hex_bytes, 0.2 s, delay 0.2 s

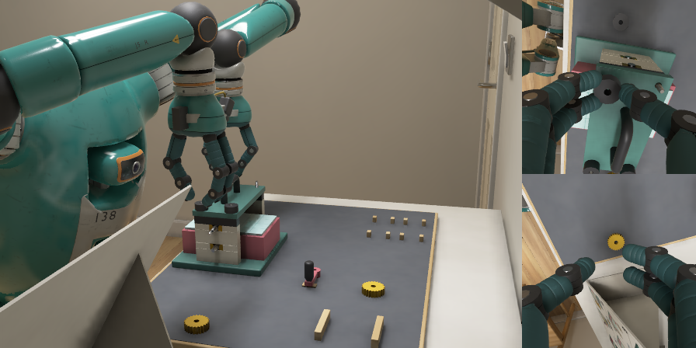R -95 275 887, 0 100 0, 86 0 -51, 24, tips 0 -21 146, 12 20 146, -12 20 147. L -69 327 1208, -1 100 0, 98 1 -18, 13, tips 0 16 145, 12 -14 147, -12 -13 146. Base. Camera 1285, -1 27 96, 100 2 0

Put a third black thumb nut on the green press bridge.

800800800800800800CDF800800800800800800800800800806801834800800800FFF800800800800800800800800800800800800
